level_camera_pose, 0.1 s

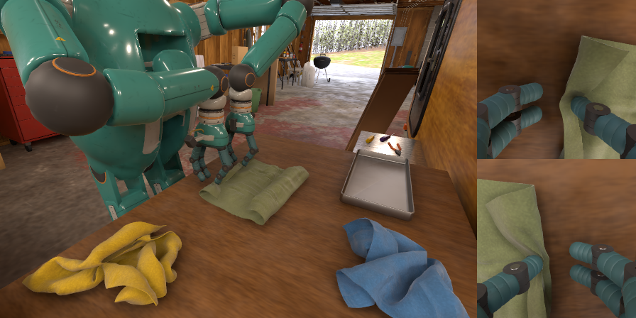R -61 315 585, -1 100 0, -85 -1 52, 24, tips 0 -21 145, 12 20 146, -12 20 147. L 11 316 699, 0 100 0, 85 0 -52, 25, tips 0 22 145, 12 -20 146, -12 -21 146. Base. Camera 1138, 1 41 91, 100 -3 0
R485579396499600500415499552024t500500500i500500500m500500500 L503579425500600500585500448025t500500500i500500500m500500500 B500500500

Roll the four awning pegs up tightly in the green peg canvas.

R483578397499600500415499552032t500495500i500505500m500505500 L501578426500600500585500448033t500505500i500495500m500495500
